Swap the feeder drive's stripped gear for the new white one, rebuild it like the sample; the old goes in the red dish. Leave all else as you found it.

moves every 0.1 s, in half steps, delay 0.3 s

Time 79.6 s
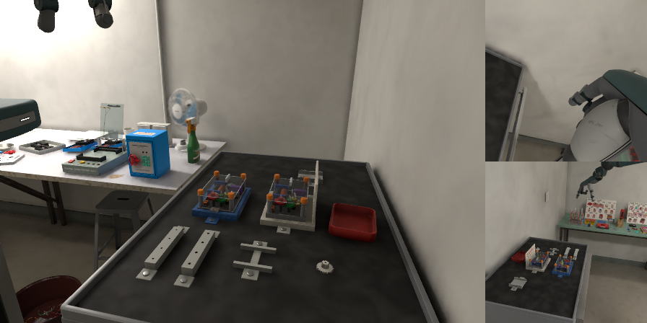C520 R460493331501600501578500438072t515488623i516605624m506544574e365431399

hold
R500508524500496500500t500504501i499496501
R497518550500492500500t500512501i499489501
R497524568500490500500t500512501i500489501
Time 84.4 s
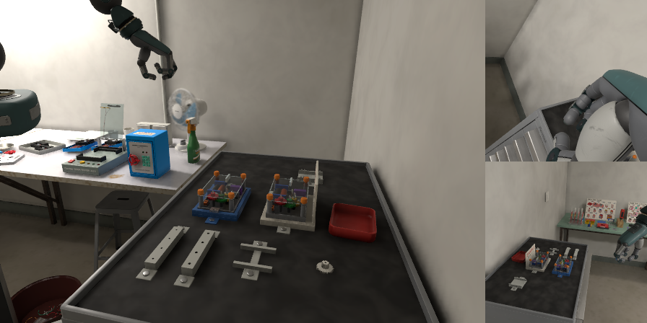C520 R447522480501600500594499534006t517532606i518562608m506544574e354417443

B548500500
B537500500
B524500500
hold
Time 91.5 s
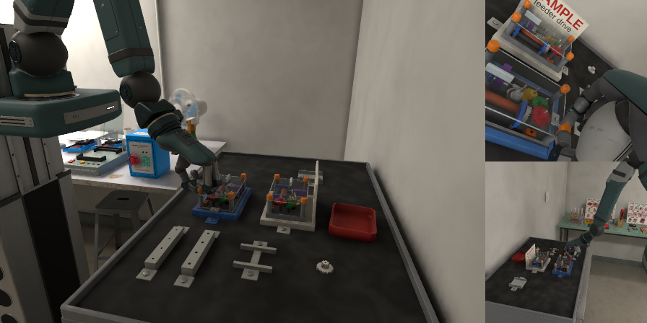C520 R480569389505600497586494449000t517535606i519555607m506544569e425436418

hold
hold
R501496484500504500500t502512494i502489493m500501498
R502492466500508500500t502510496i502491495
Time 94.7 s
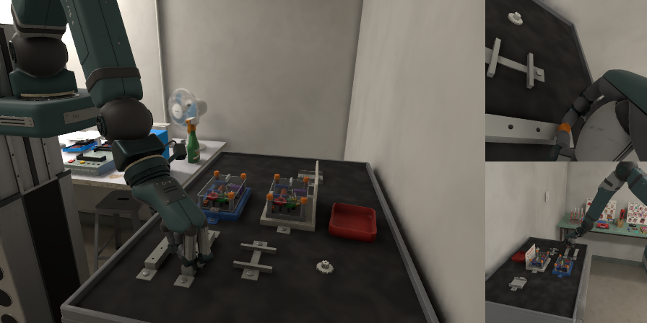C520 R482577344504600496569494428002t518534606i519556607m507545563e426450397

R500502500t500501499i500499499
Rt500499500i500501500
Rt500496500i500503500
Rt500496501i500503500
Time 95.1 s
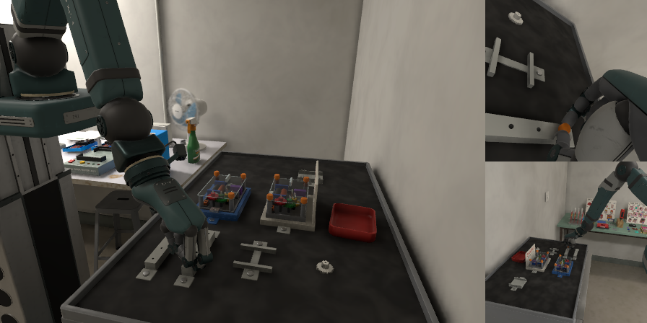C520 R482577344504600496569494428002t518534606i519556607m507545563e426450397

hold
Rt500501500i500503500m500499503
Rm500499504
hold
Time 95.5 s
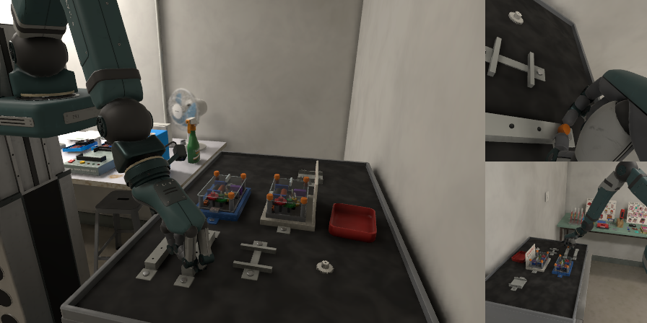C520 R482577344504600496569494428007t518531607i518560608m507545563e426450397

Rm500500503
Rm500500503
R500498500
R500480500m500500503
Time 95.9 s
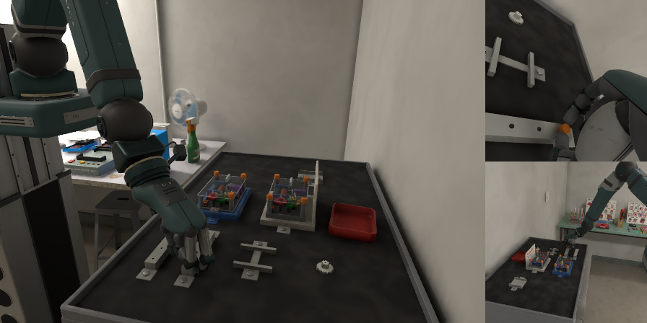C520 R482577344504600496569494428006t518532606i519562608m507544567e426450397

R500460504i499500500m500500504
R507440520500496500500
R515432541500492500500m500500503
R525452570500486500500
R532480592500482500500
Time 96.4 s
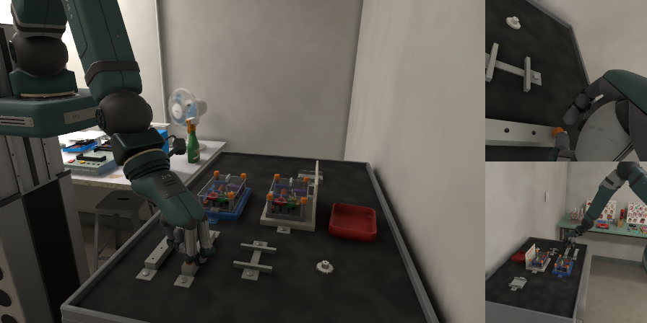C520 R482573344504600496569494428006t518532606i518562608m507544571e424447398

R539494602500480500500
R539498604502478500500
R539506604502478500500
R537512600502478500500
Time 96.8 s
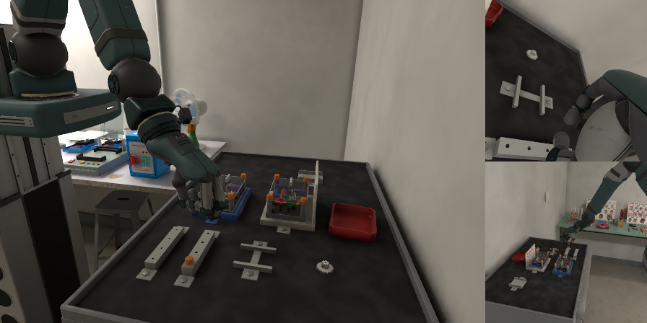C520 R487563361505600496577493436006t518532606i518562608m507544574e423438411

R527524574500484500500
R517536545500490500500
R509534521
R505524510
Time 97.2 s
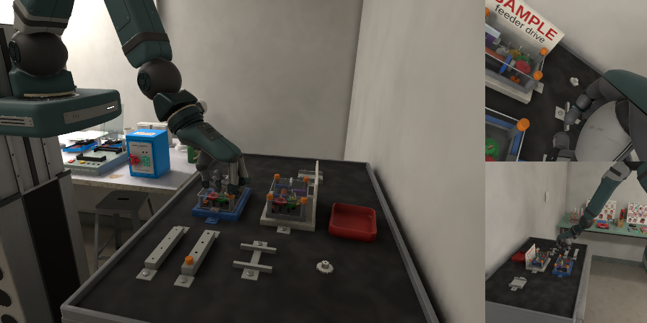C520 R494564380505600497585494448006t518532606i518562608m507544574e426437417

R502512504
hold
Rt500499501
hold
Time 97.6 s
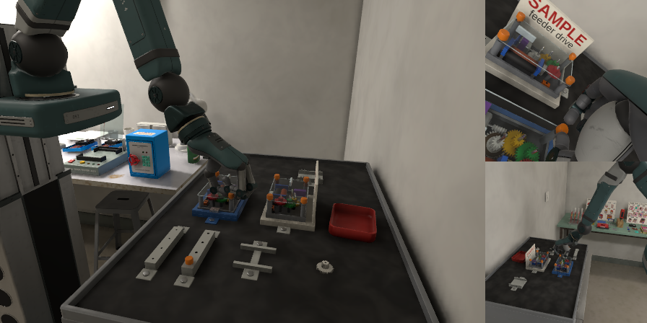C520 R496570386505600497587494452006t518532606i518562608m507544574e431441417

Rt500504501i500496500
R500504500500500500500
Rt501502501i501495500
Rt501498500i501495500
Rt501502499i501496498
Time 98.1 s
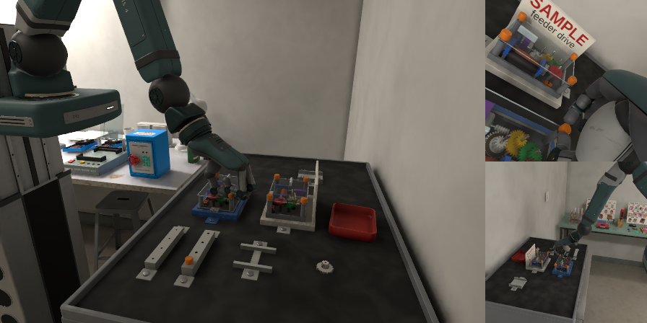C520 R496570386506600497587494452004t517534606i518560608m507544574e432441417

Rt502509495i502491494m500500497
R500502498t503516492i503487491
R500496498i502488492m500500497
R500488498t502515493i502487492m500500497
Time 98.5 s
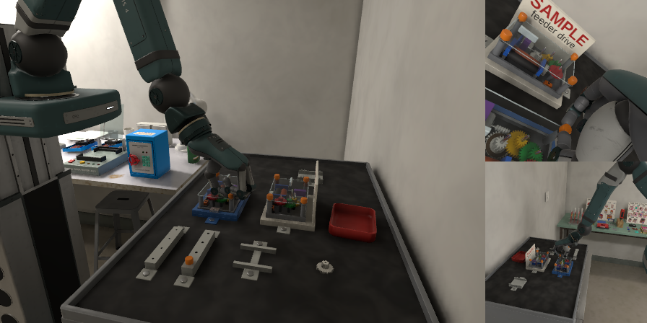C520 R496570386506600497587494452002t517533605i519557608m507544574e432441417

R500478498m500500497
R500474500m500500497
R500484500i501486492m500500497
hold
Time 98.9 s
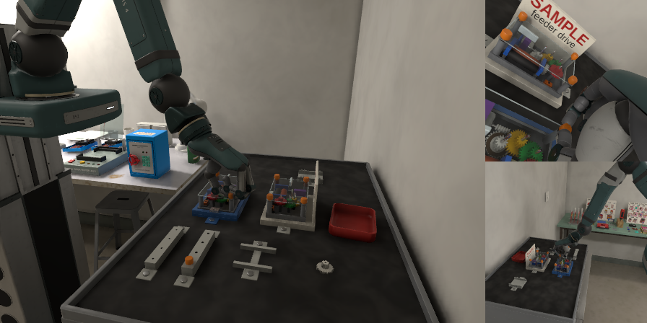C520 R496569386506600497587494452000t517536605i520556607m507544570e430440418

Rt504514493m500500497
hold
R498500498t503513494i503487492m500500497
R495496486500504500500t502510496i502489494m500501498
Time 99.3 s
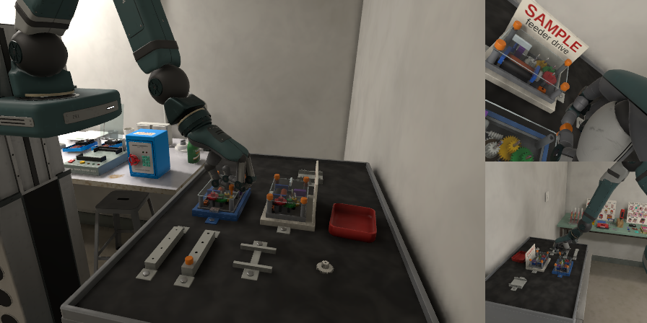C520 R496566386506600497587494452000t516537605i519556607m507544566e429438418

R488492469500508500500t502508497i502491495
R478494445500512500500t502507497i502492496
R471496422500516500500t502507497i501493496
R466500408500520500500t502506497i501494496
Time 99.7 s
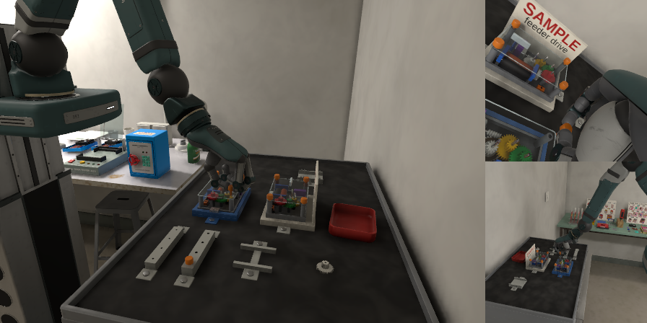C520 R496566385506600497587494451000t517536605i519556608m507544563e429438418

R461502402500522500500
R464508406500520500500t501505498
R466516416500516500500i501494497
R476526440498512500500
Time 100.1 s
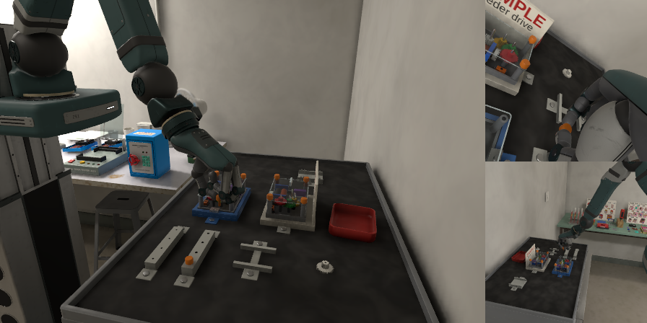C520 R490565370505600497580494441000t518536606i518557608m507545563e426439412

R486530467498506500500i501495497
R491520487
hold
R498500498
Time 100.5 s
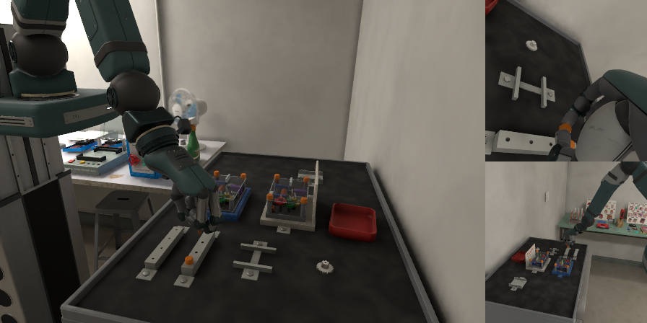C520 R484568353505600496572494431000t518535606i519557608m507545563e424443404

hold
R500502500
R500510500
R500520500
